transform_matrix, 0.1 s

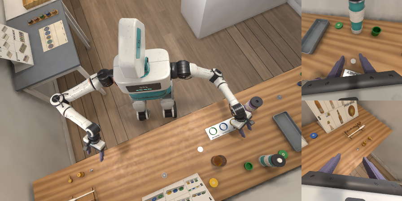R 505 -366 221, 48 -28 -83, -50 -86 0, 90. L 408 651 81, 43 39 -82, 66 -75 -1, 58. Base. Camera 584 133 1389, -34 -9 -94, 6 99 -12
right matrix: 0.717 -0.504 0.483 0.505 -0.417 -0.864 -0.282 -0.366 0.559 0.001 -0.829 0.221; gripper: 0.090
left matrix: 0.618 0.658 0.430 0.408 0.533 -0.753 0.386 0.651 0.578 -0.010 -0.816 0.081; gripper: 0.058
base: 0.000 0.000 0.000

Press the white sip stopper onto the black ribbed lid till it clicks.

right matrix: 0.716 -0.504 0.483 0.504 -0.417 -0.864 -0.282 -0.366 0.559 0.000 -0.829 0.221
left matrix: 0.619 0.651 0.440 0.411 0.529 -0.759 0.380 0.652 0.581 -0.003 -0.814 0.066
